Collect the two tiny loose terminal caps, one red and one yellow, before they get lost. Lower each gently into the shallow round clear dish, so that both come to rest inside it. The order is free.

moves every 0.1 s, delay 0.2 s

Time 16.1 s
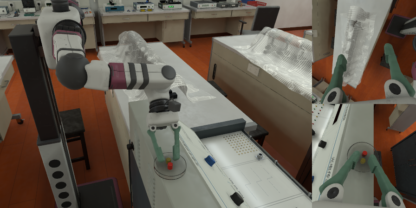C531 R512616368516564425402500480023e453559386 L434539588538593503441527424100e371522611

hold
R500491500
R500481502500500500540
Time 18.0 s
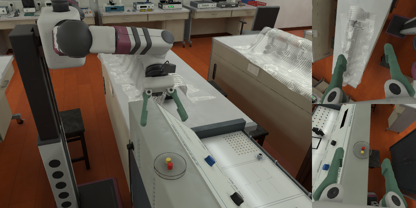C531 R509595383516564425402500479100e456540390 L434539588538593503441527424100e371522611

hold
hold
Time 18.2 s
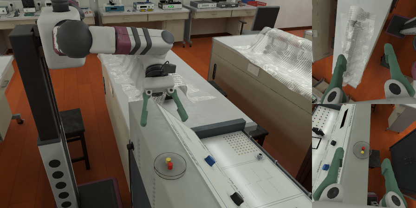C531 R509595383516564425402500479100e456540390 L434539588538593503441527424100e371522611

hold
hold
hold
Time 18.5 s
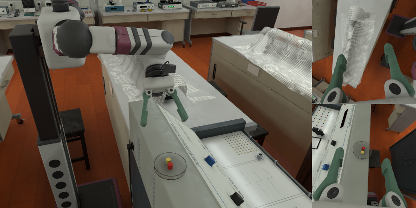C531 R509595383516564425402500479100e456541390 L434539588538593503441527424100e371522611

hold
hold
